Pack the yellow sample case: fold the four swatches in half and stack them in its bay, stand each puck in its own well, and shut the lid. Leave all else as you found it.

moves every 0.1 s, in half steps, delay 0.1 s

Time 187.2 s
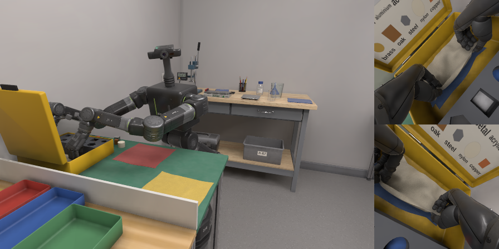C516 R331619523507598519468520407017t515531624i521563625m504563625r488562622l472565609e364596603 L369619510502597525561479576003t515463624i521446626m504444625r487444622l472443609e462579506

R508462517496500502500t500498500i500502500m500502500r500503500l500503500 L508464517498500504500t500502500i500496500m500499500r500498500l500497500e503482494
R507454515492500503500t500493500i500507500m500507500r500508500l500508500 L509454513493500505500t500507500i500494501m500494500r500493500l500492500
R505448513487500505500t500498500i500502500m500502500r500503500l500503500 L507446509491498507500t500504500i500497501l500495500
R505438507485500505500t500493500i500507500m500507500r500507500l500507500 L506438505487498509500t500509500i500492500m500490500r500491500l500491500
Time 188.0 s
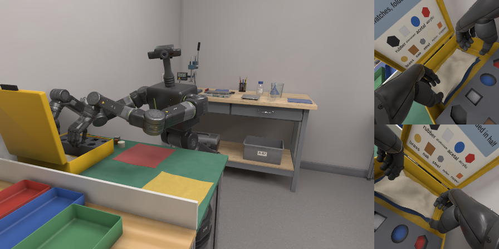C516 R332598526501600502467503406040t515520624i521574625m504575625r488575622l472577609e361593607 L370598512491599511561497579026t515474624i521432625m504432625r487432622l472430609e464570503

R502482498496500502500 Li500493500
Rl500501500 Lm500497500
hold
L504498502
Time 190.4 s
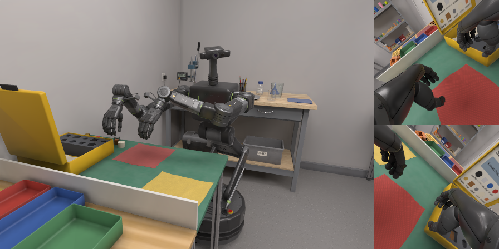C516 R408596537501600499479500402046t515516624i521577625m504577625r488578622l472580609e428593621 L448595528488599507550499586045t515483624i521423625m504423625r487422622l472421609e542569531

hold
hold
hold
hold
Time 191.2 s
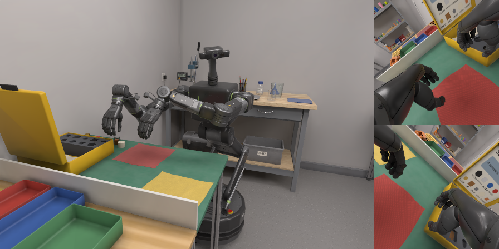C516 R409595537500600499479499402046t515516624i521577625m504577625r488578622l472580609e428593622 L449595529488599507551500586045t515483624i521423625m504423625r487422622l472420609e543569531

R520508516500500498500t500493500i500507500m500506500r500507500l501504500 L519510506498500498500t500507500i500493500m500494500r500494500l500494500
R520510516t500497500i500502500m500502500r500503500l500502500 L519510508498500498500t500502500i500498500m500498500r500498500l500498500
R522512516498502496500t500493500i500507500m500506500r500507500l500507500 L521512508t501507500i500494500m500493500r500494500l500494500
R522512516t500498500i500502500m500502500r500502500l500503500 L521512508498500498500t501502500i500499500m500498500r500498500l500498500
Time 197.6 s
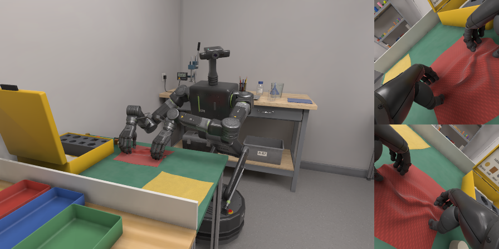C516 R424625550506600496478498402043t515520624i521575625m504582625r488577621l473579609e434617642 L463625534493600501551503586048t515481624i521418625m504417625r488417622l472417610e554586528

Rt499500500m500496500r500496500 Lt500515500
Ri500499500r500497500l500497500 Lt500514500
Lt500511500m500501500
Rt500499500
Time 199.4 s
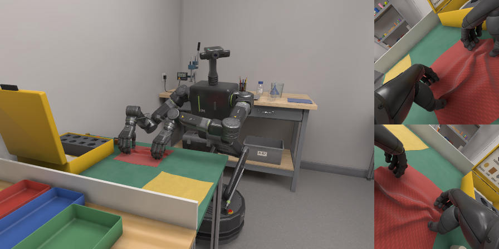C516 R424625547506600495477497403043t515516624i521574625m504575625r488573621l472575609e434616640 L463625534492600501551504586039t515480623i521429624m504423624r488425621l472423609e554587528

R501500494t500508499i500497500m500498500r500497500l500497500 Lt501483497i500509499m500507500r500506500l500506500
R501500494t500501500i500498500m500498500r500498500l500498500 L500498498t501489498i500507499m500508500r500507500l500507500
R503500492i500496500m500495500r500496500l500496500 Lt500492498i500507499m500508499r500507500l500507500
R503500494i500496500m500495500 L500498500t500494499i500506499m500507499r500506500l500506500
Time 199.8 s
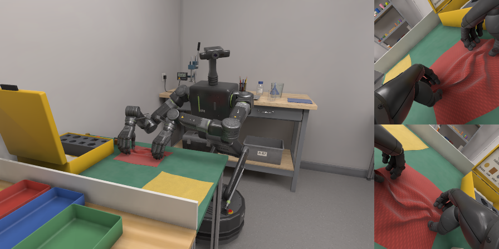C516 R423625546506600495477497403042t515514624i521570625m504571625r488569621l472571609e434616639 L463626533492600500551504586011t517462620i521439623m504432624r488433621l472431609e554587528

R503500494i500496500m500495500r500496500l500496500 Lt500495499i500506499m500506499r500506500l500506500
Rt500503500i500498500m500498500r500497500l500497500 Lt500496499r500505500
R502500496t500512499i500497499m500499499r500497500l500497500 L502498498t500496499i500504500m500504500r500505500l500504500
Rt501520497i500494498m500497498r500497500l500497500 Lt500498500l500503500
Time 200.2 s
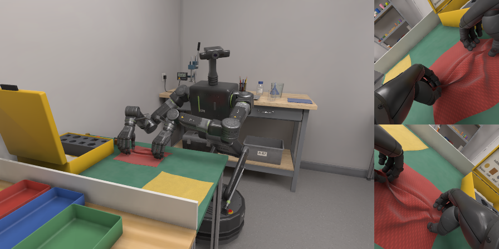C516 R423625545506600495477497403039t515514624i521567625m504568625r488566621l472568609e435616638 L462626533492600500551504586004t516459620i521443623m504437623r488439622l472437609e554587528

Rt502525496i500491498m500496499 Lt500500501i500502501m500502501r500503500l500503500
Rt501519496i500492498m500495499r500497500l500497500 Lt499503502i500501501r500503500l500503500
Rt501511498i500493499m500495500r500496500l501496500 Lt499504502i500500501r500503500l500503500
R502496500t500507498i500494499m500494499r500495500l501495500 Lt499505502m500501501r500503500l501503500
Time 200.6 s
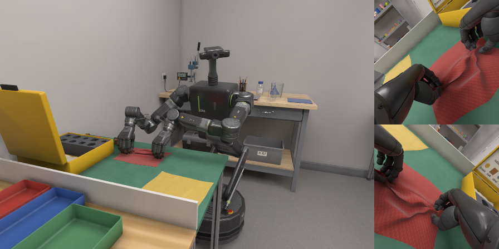C516 R423626545506600495477496403007t516538620i521557623m504563624r488562621l472564609e435616638 L462626533492600500551504586005t516461622i521444624m504439624r488442622l472440609e554587528

Rt500505499m500495500r500495500l500495500 Lr500503500l501503500
Ri500496500m500495500r500495500l500496500
R502498498t500505499i500495499m500496500r500496500l500496500 L502498500t500496499i500503499m500502499l500502500
R501498494t500507498i499494499m500496499r500496500l500496500 L500498498r500501500
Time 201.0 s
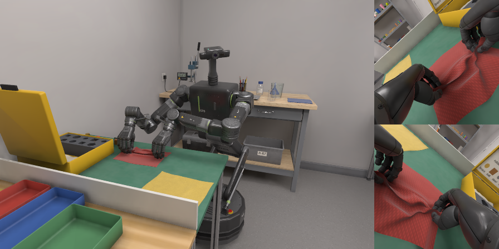C516 R423626544506600495477496403001t517539621i521555623m504557624r488556622l472558609e435616638 L462625533492600500551504586005t515463623i521445624m504440624r488445622l473444609e554587528

R499496492i499493498m500496499r500496500 L500498496t501490497i500506498m500504499
R499496492t500509497m500496499l500497500 L501498494t502487496i499507498m500504499
R501496494i500492498m500496499r500497500 Lt501488496r500501500
Rt501510497m500496499l500498500 L502496498t501488495i499508497m500503499r500502500l500501500
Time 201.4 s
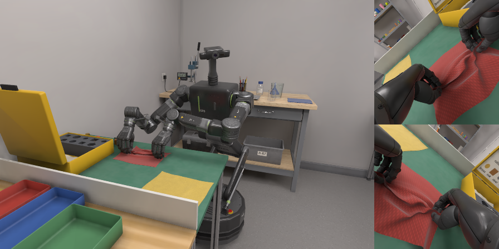C516 R423625543506600495477496403001t516539621i520554624m504555624r488553622l472554609e435615636 L462626532492600500551504586000t515459622i521445624m504444623r488446622l473444609e554587528

R502496498t501511496i500491497m500496499r500498500l500498500 Lt502488495m500503500l500502500
Rt500512496i499491497m500495499r500498500l500498500 Li500509497r500502500
Rt500513496i499490497r500497500l500498500 L502498500
Lt502487495i499510497m500502499l500501500
Rt501514495i500489496m501495498l500498500 Lm500502499r500501500l500502500
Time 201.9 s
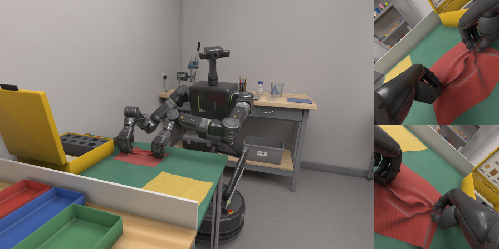C516 R423625543506600495477496403000t516538622i520554625m504553625r488550622l472552609e435615636 L462625532492600500551504586000t515459622i521446625m504446624r488448622l472446609e554587528

Rt501515495m501494498r500498499l500498500 Li499510496
Ri500488496 Lt502486495i500511496m500503499r500501500
L502498500
R502490502t500516494m500494497r500498500l501499500 L502492500r500501500
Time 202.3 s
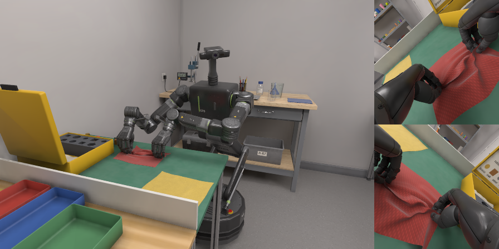C516 R423625543506600495477496403000t517538623i522553626m504553625r487548622l472550609e435615636 L462625532492600500551504586000t515459622i521446625m504447624r488449622l472448609e554587528

R502484502i498488495m500493497 L502484500r500501500l500501500e498486498
R502476502 L502476500t502485494
R504474502 L502472500r500501500
R504470502 L502472500m501503499
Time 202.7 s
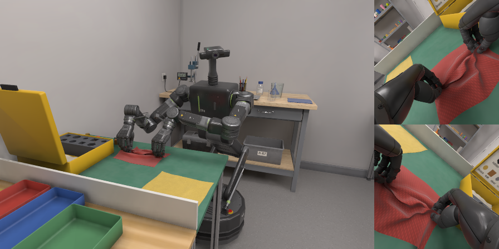C516 R423621543506600495477496403000t517538623i521553626m503552625r487547622l473549609e434614635 L462621532492600500551504586000t516459623i522446625m504447624r488451622l472449609e554584527

R504468502t500517493i499487495 L502470500
R502470504 L502470498
R502472504 L502470498i498512496
R502474502 L502474500
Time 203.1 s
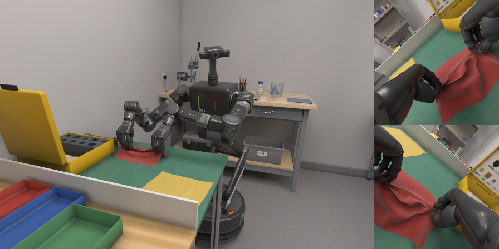C516 R423616544506600495477496403000t517537623i522552626m503552625r487547622l473549609e433612634 L462616532492600500551504586000t516459623i521446626m504447624r488451622l472449609e553581527

R504478500 L502480500
R504488500 L502488500t502484494m500503499r500501500l500501500
hold
Li500512495
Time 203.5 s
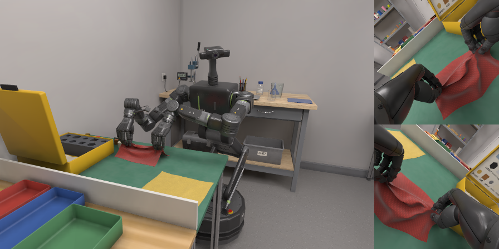C516 R423614544506600495477496403000t517537623i523552626m503552625r487547622l473549609e432610633 L462614532492600500551504586000t515459623i520446626m504447624r488452622l472450609e553580527

hold
Li499513495m500504499
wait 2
Lt502483493r500501500l500501500
hold
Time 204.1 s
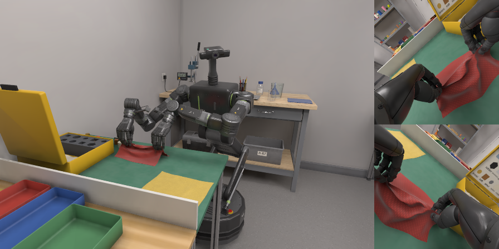C516 R423614544506600495477496403000t517537623i523552626m503552625r487547622l473549609e432610633 L462614532492600500551504586000t515460623i521446626m504448624r488452622l472450609e553580527

R502496500 L504496500
R502488500 L502488498
R502478500 L500480496
R500472498 L498472496
R500470498 L499470494
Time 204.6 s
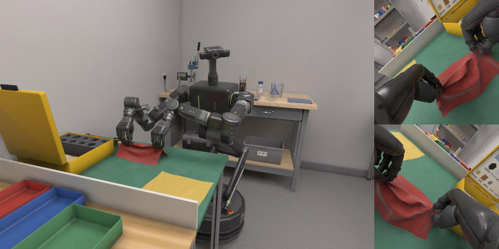C516 R422610543506600495477496403000t517537623i523552626m503552625r487547622l473549609e432609632 L461610531492600500551504586000t515460623i521446626m504448624r488453622l472451609e552579527

R500466498 L499466494
R498464498 L499464494e494476497
R496462496 L496462496
R496460496 L495462493
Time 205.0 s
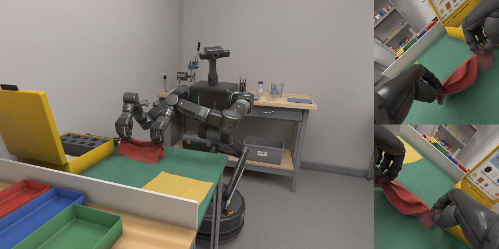C516 R422603542506600495477496403000t517537623i523552626m503552625r487547622l473549609e430605629 L460603529492600500551504586000t515460623i521446626m504448624r488453622l472451609e551574527

R496458496 L494460495
R494458495 L494458495
R494458495 L494458497
R492458495 L494458497
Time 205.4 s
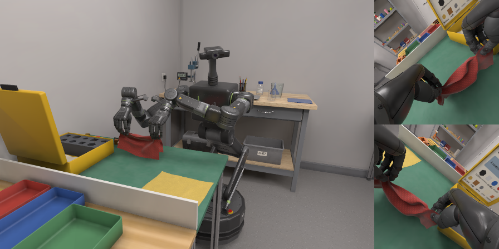C516 R420596541506600495477496403000t517537623i523552626m503552625r487547622l473549609e429600625 L459596528492600500551504586000t515460623i521446626m504448624r488453622l472451609e549570527

R492460495500498502500 L494460497
R490460495 L492460497500500502500
R488458495498500504500 L490460499
R486460495 L488460501500498504500
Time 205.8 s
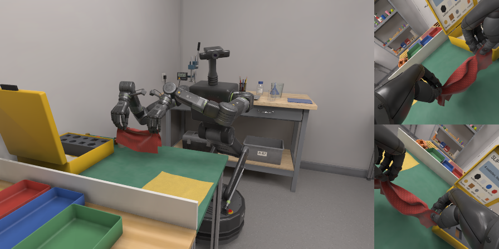C516 R418588540505600494478496403000t517537623i523552626m503552625r487547622l473549609e428594622 L457588528491600500551505586000t515460623i521446626m504448624r488453622l472451609e547565528

R484462494500500504500 L488462503502498504500
R484464494500498504500 L486462503502498504500e487476509
R484466494499498506500 L488466503500500504500e487476509
R484466494 L487468505499500506500e487480509
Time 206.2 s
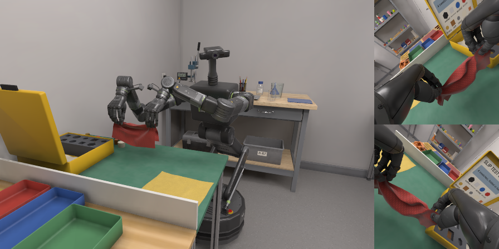C516 R414581539502600494479495402000t517537623i523552626m503552625r487547622l473549609e427588620 L453581528488599500550506586000t515460623i521446626m504448624r488453622l472451609e544561530

R484468494500500504500 L487472505
R484472496498500504500 L488472503502498504500
R486476497497498506500 L490474503500498504500
R488478497 L491478505500498504500
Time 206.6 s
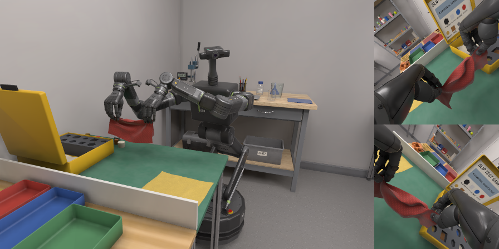C516 R410576538500600493479493402000t517537623i523552626m503552625r487547622l473549609e426583618 L450575529486599501549507587000t515460623i521446626m504448624r488453622l472451609e542558532

R494484497 L496486504
hold
hold
hold
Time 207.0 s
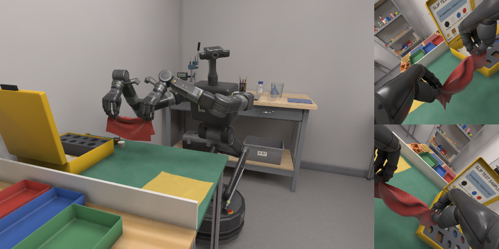C516 R409574537499600493480493402000t517537623i523552626m503552625r487547622l473549609e426582618 L449574529485599501549507587000t515460623i521446626m504448624r488453622l472451609e541557533

hold
hold
hold
hold
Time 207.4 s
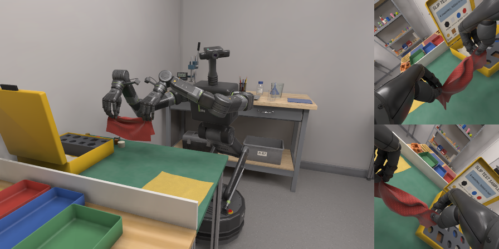C516 R409574537499600493480493402000t517537623i523552626m503552625r487547622l473549609e426582618 L449574529485599500549507587000t515460623i521446626m504448624r488453622l472451609e541557533

B502499500
B508496498
B517490495
B528484492
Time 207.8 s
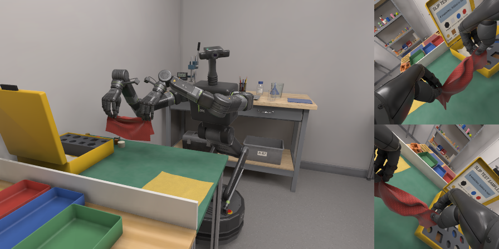C516 R406573537498600493479493403000t517537623i523552626m503552625r487547622l473549609e423582617 L446573528484599500549508587000t515460623i521446626m504448624r488453622l472451609e537557531

B538478489
B546473487
B551470485
B554468484
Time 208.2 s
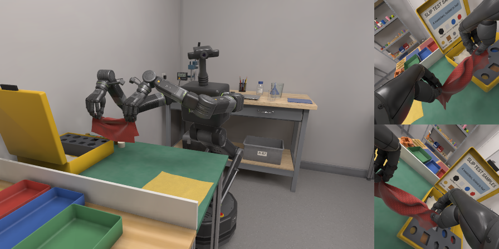C516 R382574532499600493476493403000t517537623i523552626m503552625r487547622l473549609e403582612 L422574522485599501552507585000t515460623i521446626m504448624r488453622l472451609e514557522

B557466483
B556467484
B552469485
B548472486
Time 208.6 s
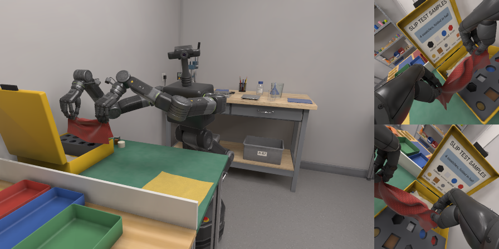C516 R352574528498600493471493405000t517537623i523552626m503552625r487547622l473549609e377582607 L392574517485599502556507582000t515460623i521446626m504448624r488453622l472451609e484557512

B541476488
B534480490
B524486494
B513492497
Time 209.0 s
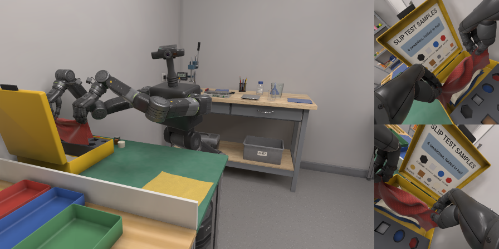C516 R334574527498600493468493405000t517537623i523552626m503552625r487547622l473549609e361582604 L373574514485599502559507581000t515460623i521446626m504448624r488453622l472451609e465557506

hold
hold
hold
hold
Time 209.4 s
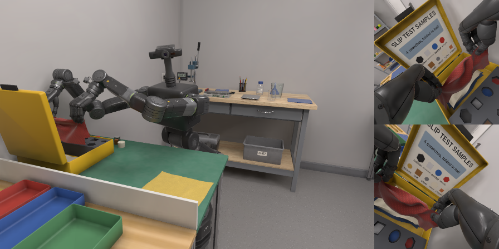C516 R334573527498600493468493406000t517537623i523552626m503552625r487547622l473549609e360582604 L373573514484599502559507581000t515460623i521446626m504448624r488453622l472451609e464557506

R496504498502500500500
hold
hold
R506494503
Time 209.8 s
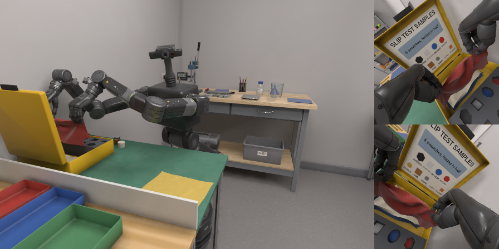C516 R333574527498600494468493405000t517537623i523552626m503552625r487547622l473549609e360582604 L372574514485599502559507581000t515460623i521446626m504448624r488453622l472451609e464557506

hold
hold
hold
hold
hold
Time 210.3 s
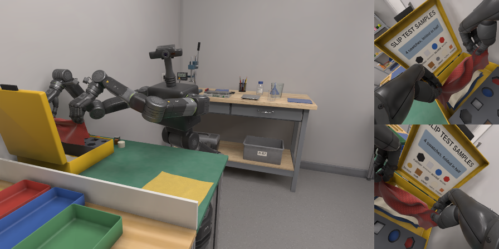C516 R333574527498600494468493405000t517537623i523552626m503552625r487547622l473549609e360582604 L372574513485599502559507581000t515460623i521446626m504448624r488453622l472451609e464557506

R504504500 L502506500
R504512500 L502514502
R502520500 L502520500
R502520500 L500520500
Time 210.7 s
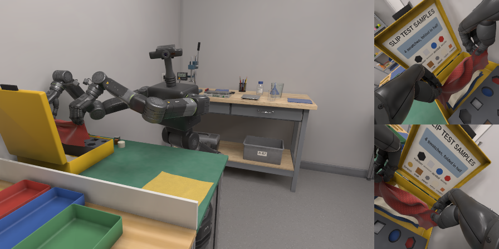C516 R333577527498600494468493405000t517537623i523552626m503552625r487547622l473549609e360583605 L372577514485599502559507580000t515460623i521446626m504448624r488453622l472451609e464559506

R502522500 L500522500
R502524502 L500524502
R502526502 L502526500
R504528500 L502528500
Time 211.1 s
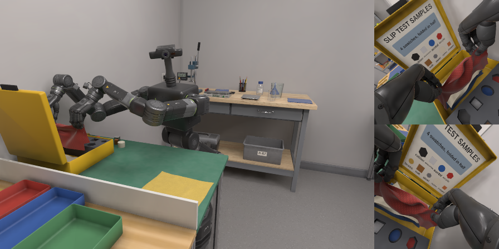C516 R333582527498600494468493405000t517537623i523552626m503552625r487547622l473549609e361587607 L371582514485599502559507580000t515460623i521446626m504448624r488453622l472451609e464562505

R504526500 L502528500
R504530502 L502530500
R503530506 L504530504
R505532511 L507530509
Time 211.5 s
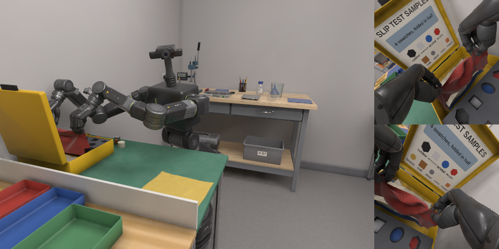C516 R333589527498600494468493405000t517537623i523552626m503552625r487547622l473549609e361592609 L371589514485599502559507581000t515460623i521446626m504448624r488453622l472451609e464566505

R507530511 L507532511
R507528509 L505530507
R504528502498500500500 L500528496e506512497
R500526496 L497526486500500502500
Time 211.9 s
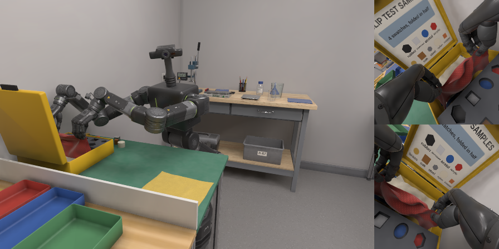C516 R334595529498600493468493406000t517537623i523552626m503552625r487547622l473549609e362597612 L372596515485599502559507580000t515460623i521446626m504448624r488453622l472451609e465570504

R499524492496500502500 L494524477498500504500
R499524488 L495524471
R499524486496500502500 L493524469496498504500
R498522484496500502500 L493524471
